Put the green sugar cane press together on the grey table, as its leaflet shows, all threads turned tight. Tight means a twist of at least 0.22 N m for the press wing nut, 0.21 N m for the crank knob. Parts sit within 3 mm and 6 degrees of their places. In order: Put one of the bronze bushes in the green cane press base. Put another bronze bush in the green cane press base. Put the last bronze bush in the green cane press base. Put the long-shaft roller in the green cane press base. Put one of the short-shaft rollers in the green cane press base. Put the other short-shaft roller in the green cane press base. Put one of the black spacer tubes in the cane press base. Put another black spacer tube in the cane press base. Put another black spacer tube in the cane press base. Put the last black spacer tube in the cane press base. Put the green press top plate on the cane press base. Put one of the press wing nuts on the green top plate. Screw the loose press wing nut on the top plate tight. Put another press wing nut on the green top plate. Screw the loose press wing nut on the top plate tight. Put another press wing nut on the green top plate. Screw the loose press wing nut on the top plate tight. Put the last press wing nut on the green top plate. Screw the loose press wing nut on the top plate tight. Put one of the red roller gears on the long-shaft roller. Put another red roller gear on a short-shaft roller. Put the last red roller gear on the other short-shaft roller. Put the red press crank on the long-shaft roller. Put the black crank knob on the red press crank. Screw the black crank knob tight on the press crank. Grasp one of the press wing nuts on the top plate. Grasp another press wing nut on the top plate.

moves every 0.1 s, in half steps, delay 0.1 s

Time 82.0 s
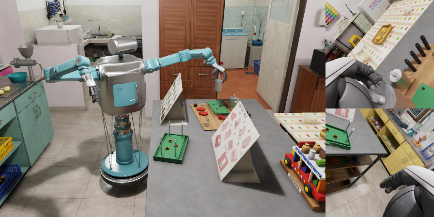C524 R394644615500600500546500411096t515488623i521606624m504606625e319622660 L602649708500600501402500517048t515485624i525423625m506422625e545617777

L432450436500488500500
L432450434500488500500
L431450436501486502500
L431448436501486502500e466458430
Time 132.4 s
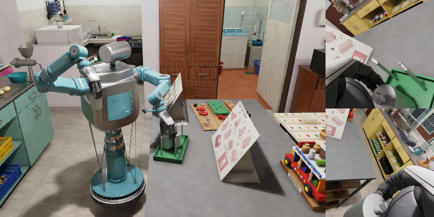C524 R415616553500600501563500422048t515513625i523575626m506575626e341609582 L505685570500600500427500569048t515485625i524423626m507422625e501636660

L499504502
L498506501
L500504500
hold
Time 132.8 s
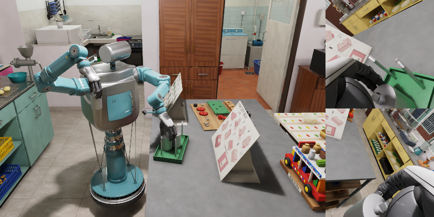C524 R415616553500600501563500422048t515513625i523575626m506575626e341609582 L505687570500600500427500569048t515485625i524423626m507422625e501637659

hold
L499492504
Rt501535492i498483496 L499498504t502474495i498513498m500513497
Lt501491499i499505499m500504499
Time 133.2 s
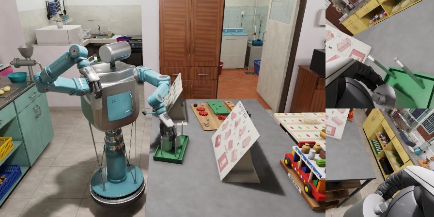C524 R415616553500600501563500422048t515513625i523575626m506575626e341609582 L505688570500600500427500569048t515485625i524423626m507422625e501637659

Lt500501500i500499500m500499500
Lt500501500
Lt500501500i500498500m500498500
Lt500501500i500498500m500498500
Lt500506500i500494500m500494500
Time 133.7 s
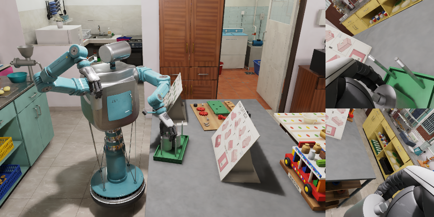C524 R415616553500600501563500422048t514513625i523575626m506575626e341609582 L505687570500600500427500569053t515488625i524420626m506420626e501637660

L501500502t500510499i500490500m500490500
Lt500507500i500492500m500492500
Lt500503500i500496500m500496500
hold
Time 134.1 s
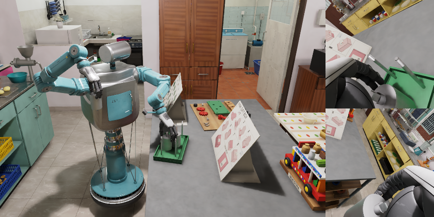C524 R415616553500600501563500422048t514513625i523575626m506575626e341609582 L505688570500600500427500569070t515496625i524411626m507411626e501637660

Lt500499500
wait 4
Le500488500
Le498472501
Le494462500
Rt503535492 Le492464500
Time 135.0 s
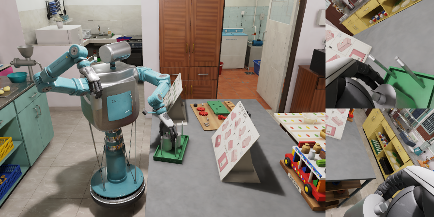C524 R415616553500600501563500422048t514513625i523575626m506575626e341609582 L505688570500600500427500569069t515495625i524411626m507411626e501635660

Le487462497
Le485462498
Le482464497
Le482472495
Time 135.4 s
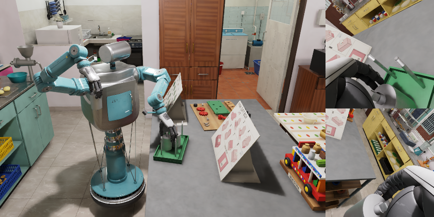C524 R415616553500600501563500422048t514513625i523575626m506575626e341609582 L505688570500600500427500569069t515495625i524411626m507411626e498626659

hold
hold
hold
hold
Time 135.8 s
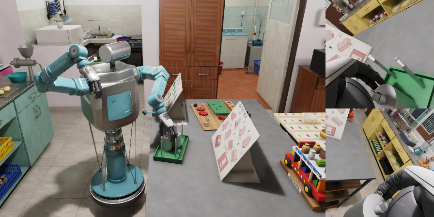C524 R415616553500600501563500422048t514513625i523575626m506575626e341609582 L505688570500600500427500569069t515495625i524411626m507411626e496623659

hold
R515502508500494500500 L501480502
R531512514500488500500 L501458502
R550524522500484500500 L502436501e511490509
R563532526500478500500 L509422502e515498508
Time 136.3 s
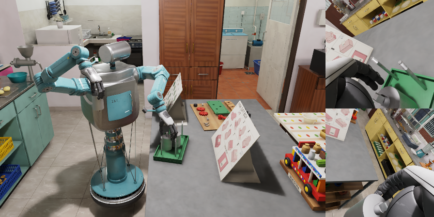C524 R418618555500600501566500425048t514513625i523575626m506575626e342609582 L505683570500600500427500569069t515495625i524411626m507411626e496621659

R574540529500474500500 L532418504501502502500e517500510
R579542532500472500500 L557422509
R582544533500472500500 L572430520500504500500
R582544533499472498500 L576436529
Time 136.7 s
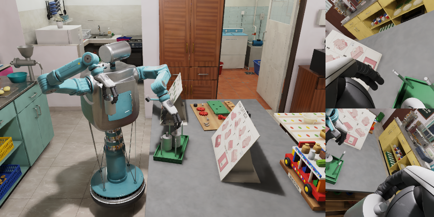C524 R433627561500600501579501438048t515513625i523575626m506575626e349610579 L511667571499600500428499569069t515495625i524411626m507411626e500620662

R582544533499470498500 L578444541500504500500
R582544533500470500500e556504491 L573450555500504500500
R582542533500472500500 L565454569500504500500
R582542533499472498500 L557456578e556472576
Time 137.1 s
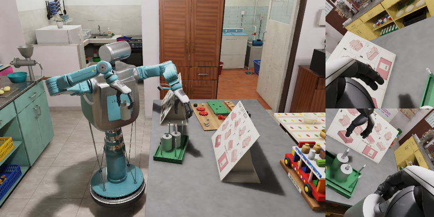C524 R451638568499600501590501457048t515513625i523575626m506575626e360612576 L528654579500600500430500572069t515495625i524411626m507411626e509615670

R582544533499470498500 L546458583500504500500e553472585
R579544532500470500500 L537462589e549478588
R580542534500472500500 L532464593501504502500e544484592
R582544533499472498500 L527466596
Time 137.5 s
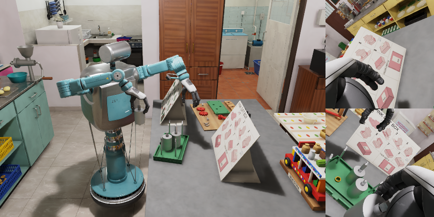C524 R469649575500600500598501478048t515513625i523575626m506575626e375616575 L538645597500600500432500574069t515495625i524411626m507411626e520610688

R582542533499472498500 L519466599500502500500
R579544532500472500500 L513468600500502500500
R580542534500470500500 L511470599
R582544533499470498500 L507472600502502501500
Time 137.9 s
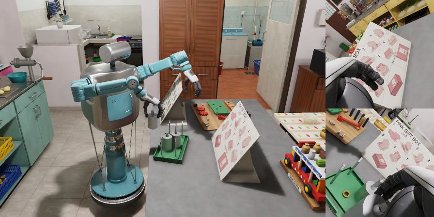C524 R487660582499600500600501499048t515513625i523575626m506575626e392622577 L543638618500600499434501575069t515495625i524411626m507411626e528608708

R581544532499472498500t504535492e585532537 L503474601502504501500e508502589
R577544531499474498500e583532546 L502474603
R559546525500480500500e566532542 L500474604
R538548517500486500500e546530531 L498480598501502502500
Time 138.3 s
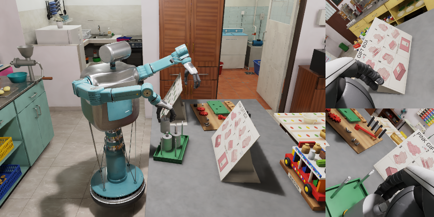C524 R505671588500600501598500521048t515513625i523575626m506575626e411630585 L544632640500600499435500576069t515495625i524411626m507411626e530609728

R516538506e520524513 L496506576
R505522503499498498500e505514503 L495528549502502499500
R500506500e502504499 L497534526
Re500498500 L498526509
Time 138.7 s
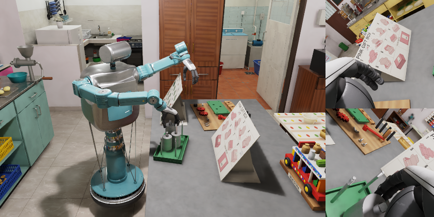C524 R510680591500600501596500527048t516513625i523575626m506575626e417636589 L543633657500600499436500577069t515495625i524411626m507411626e529615743

R498494501 L498516501
hold
hold
Rt501535492 L501498502
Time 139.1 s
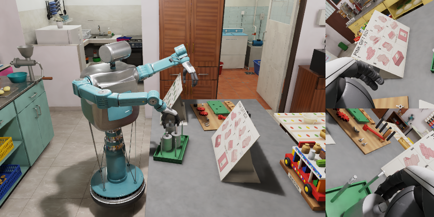C524 R510681591500600501596500527048t516513625i523575626m506575626e417636589 L543637658500600500436500577069t515495625i524411626m507411626e529617744

R500494500
R500498500
R502502499
R502504499499500502500
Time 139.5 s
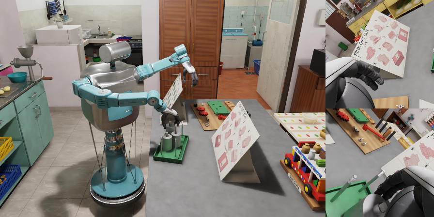C524 R510681591500600501596500527048t515513625i523575626m506575626e417637589 L543637658499600500436500577069t515495625i524411626m507411626e529617744

R500504500
R501504502
R501502502
hold
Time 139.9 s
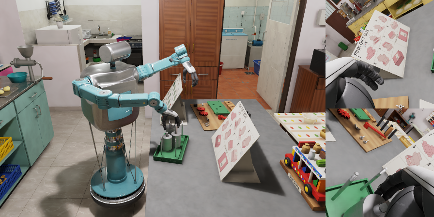C524 R510683590499600500596501527048t515513625i523575626m506575626e418638590 L543637658499600500436500577069t515495625i524411626m507411626e529617744

R498498501
R498500501
R498502501
R500504500
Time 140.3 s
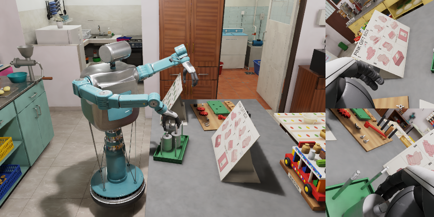C524 R510684590499600500596501527048t515513625i523575626m506575626e418638590 L543637658499600500436500577069t515495625i524411626m507411626e529617744

R500506500
R501504502
R499502502
hold
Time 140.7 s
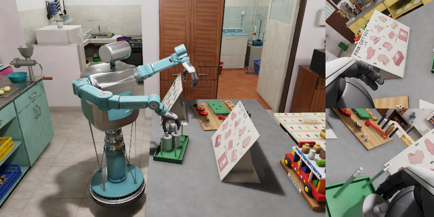C524 R511687590499600500596501527048t515513625i523575626m506575626e418640590 L543637658499600500436500577069t515495625i524411626m507411626e529617744

R498496501
hold
hold
R500494500502500499500
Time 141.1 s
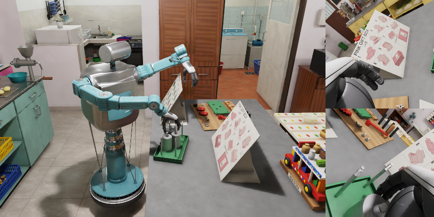C524 R510688591499600500596501527048t515513625i523575626m506575626e417640590 L543637658499600500436500577069t515495625i524411626m507411626e529617744

R500500500t502527495i499487497m500487496
Rt500509499i500496499m500495499
Rt500499500i500501500m500501500
Rt500499500i499501500m500501500
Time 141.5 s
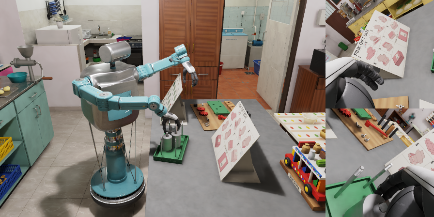C524 R511688591500600501596500527048t515512625i523575625m506575626e417640590 L543637658500600500436500577069t515495625i524411626m507411626e529617744

Rt500499500i499502500m500502500
Rt500499500i500502500m500502500
Rt500496500i500506500m500506500
Rt500492500i501510500m500511500
Rt500495500
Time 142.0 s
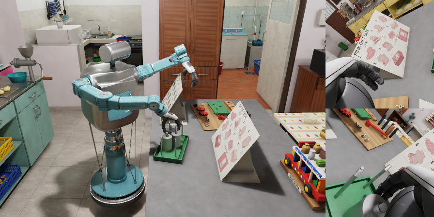C524 R511687591499600501596500527058t515508625i523581626m506581626e417640590 L543637658499600500436500577069t515495625i524411626m507411626e529617744

hold
Rt501501500
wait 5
R502500499
hold
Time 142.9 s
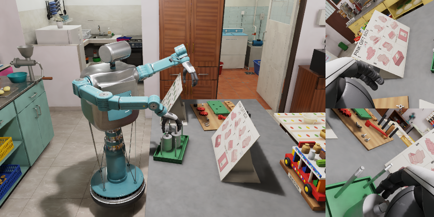C524 R510688591499600501596500527068t515505625i524588626m506589626e418640590 L543637658500600500436500577069t515495625i524411626m507411626e529617744

hold
hold
R498482501 L500482500
R495462497500502500500 L500460500
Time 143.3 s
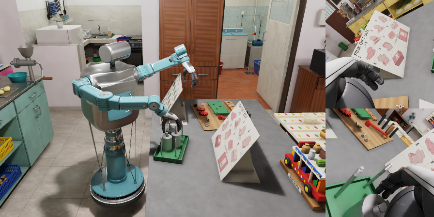C524 R511687591499600501596500527068t515505625i524588626m506589626e418640590 L543637658499600500436500577069t515495625i524411626m507411626e529617744

R482444486500506500500e479464483 L498438499
R464434475500512500500e460456469 L498424499
R443432460500520500500e434456458 L498422499
R427434447500524500500t500501500i500498500m500497500e421458455 L498428499
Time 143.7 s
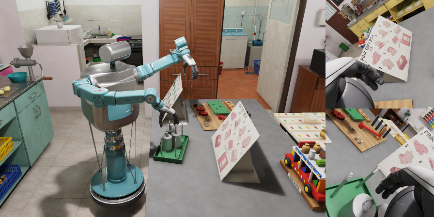C524 R505675587499600501598500520068t515505625i524588626m506589626e413634586 L543623658499600500436500577069t515495625i524411626m507411626e529612741

R418438444502528499500t500507500i500492500m500492500e412460458 L498448499
R416442442500528500500t500511500i500489500m500488500 L500468500
R416442442500528500500i500489500m500488500 L500486500
R418440442501530502500t500510500i500488500m500487500
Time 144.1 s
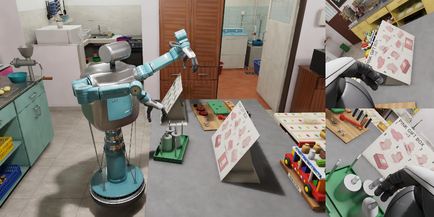C524 R488662574500600501600500500052t516512625i524579626m506580626e395625577 L543613658499600500436500577069t515495625i524411626m507411626e527606737

R417442440501530502500t500509500i500495500m500494500
R417442440500528500500t500509500i500495500m500495500e428470493
R416442442500528500500t500507498i500495499m500495498e429470499
R416442442501528502500t499501500i500498500m500498500e437472503
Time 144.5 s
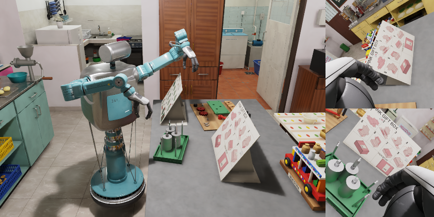C524 R470649561501600501598499478033t516523625i524571626m506570626e378619574 L543612658500600500436500577069t515495625i524411626m507411626e527605737

R417444440501528502500t500504499i500498499m500498499 L502500499
R418440442500530500500t500500501i500501500m500501500
R416440442500530500500
R416440442499528502500
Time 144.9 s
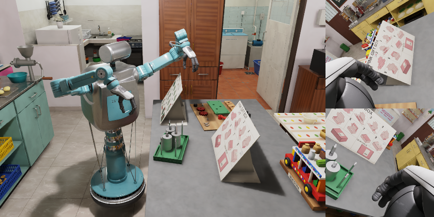C524 R451636549501600501590500457028t515525624i524569625m506568625e365615575 L543612658499600500436500577069t515495625i524411626m507411626e527605736

R417442440499528502500t500499500
R418442442500528500500e470478512
R418444444500528500500e477476513
R421446445499528502500e487476512
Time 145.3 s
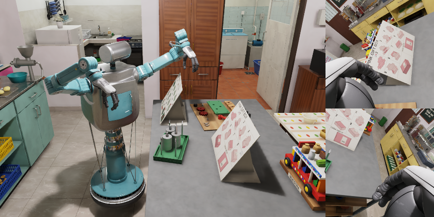C524 R433623536501600501579500439030t515524625i524569625m506569625e357611577 L543613658499600500436500577069t515495625i524411626m507411626e527605736

R433454452499524502500e494480510
R448462462498518501500e496482509
R464474475500512500500
R477484486501508502500
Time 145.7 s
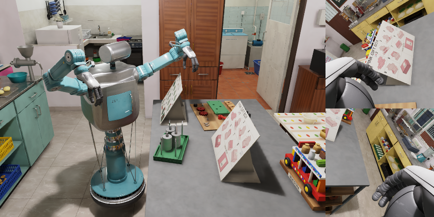C524 R419614526501600500568500427030t515524625i524569625m506569625e355606579 L543613658500600500436500577069t515495625i524411626m507411626e527605736

R490492492
R497498497498502501500
hold
hold
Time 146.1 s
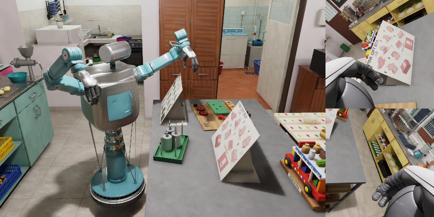C524 R417613525500600500566500425030t515524625i524569625m506569625e355605580 L543613658499600500436500577069t515495625i524411626m507411626e527605736

hold
hold
L502500499
L501502498
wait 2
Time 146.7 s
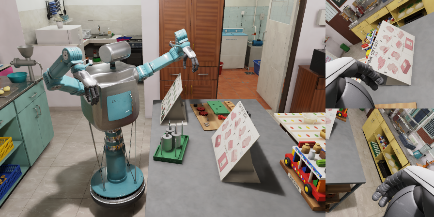C524 R417613525500600500566500425030t515524625i524569625m506569625e355605580 L543613657499600500436500577069t515495625i524411626m507411626e527605736

hold
B499501500
B495504501
B490508501
B485512501
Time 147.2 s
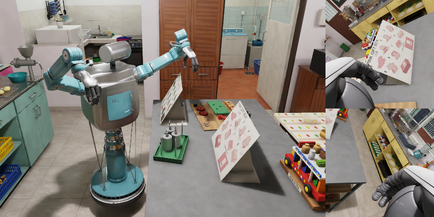C524 R418613526500600500566500425030t515524625i524569625m506569625e355605581 L543613659500600500436499577069t515495625i524411626m507411626e527606737

R501498504 B480516502
B476520503
B471524503
B467527504
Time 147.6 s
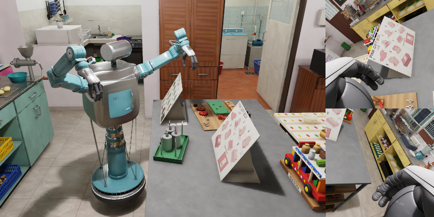C524 R419613539500600500567500426030t515524625i524569625m506569625e356605591 L543613672500600500436500577069t515495625i524411626m507411626e527605749

B463530504
B459533504
L501500502 B456536505
B454538506
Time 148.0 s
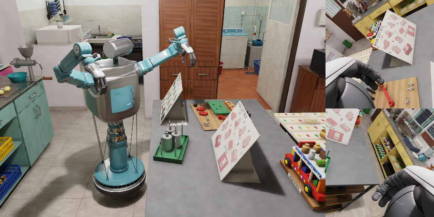C524 R420613561500600500568500426030t515524625i524569625m506569625e357605612 L543613696500600500435500576069t515495625i524411626m507411626e526605772

B451540506
B449542505
B447543505
B446544506
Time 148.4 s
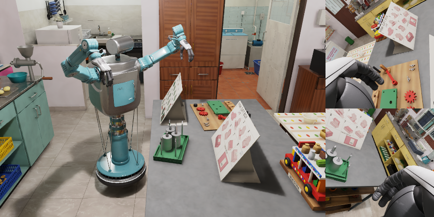C524 R423613591500600500569500428030t515524625i524569625m506569625e358605639 L543613728500600500433500575069t515495625i524411626m507411626e524606802

B446544506
B446544506
B446544506
B446544506
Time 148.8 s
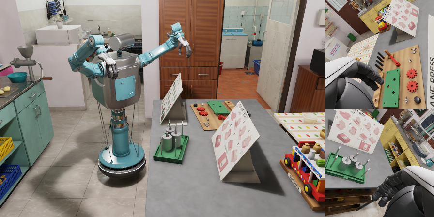C524 R424613623500600500570500429030t515524625i524569625m506569625e359605670 L542613762499600500432500573069t515495625i524411626m507411626e522606836

B447543506
B449541506
B452540505
B454538505
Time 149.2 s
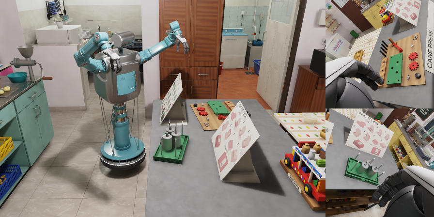C524 R425613654500600500572500430030t515524625i524569625m506569625e359605700 L540613795500600500431500572069t515495625i524411626m507411626e519606869

B457535505
B460532505
B464529504
B468526503
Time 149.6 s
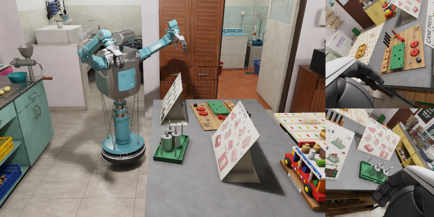C524 R426613679500600500573500431030t515524625i524569625m506569625e359605725 L539613822500600500430500571069t515495625i524411626m507411626e516606896

B472523503
B477520503
B482516502
B486511501
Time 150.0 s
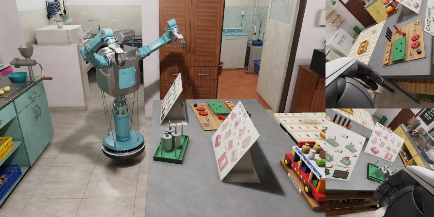C524 R426613694500600500573500432030t515524625i524569625m506569625e359605741 L538613839500600500429500570069t515495625i524411626m507411626e514606914

B491507501
hold
L501500498
hold
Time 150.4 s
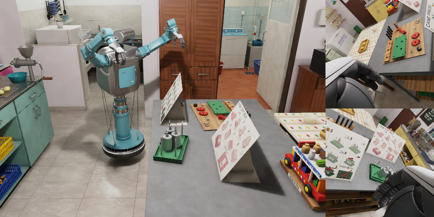C524 R426613698500600500573500432030t515524625i524569625m506569625e358605746 L537613843500600500429500570069t515495625i524411626m507411626e513606920

hold
hold
hold
hold
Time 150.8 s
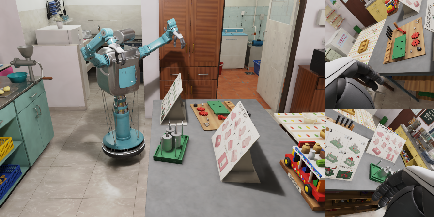C524 R426613698500600500573500432030t515524625i524569625m506569625e359605746 L537613843500600500429500570069t515495625i524411626m507411626e513605919

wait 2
B501500500
B503502500
B508506501
B513510501
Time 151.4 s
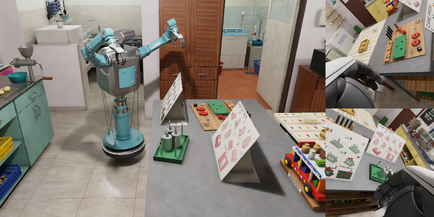C524 R426613698500600500573500432030t515524625i524569625m506569625e359605746 L538613842500600500429500570069t515495625i524411626m507411626e514605919

B518513501
B522515501
B526518502
B530522503
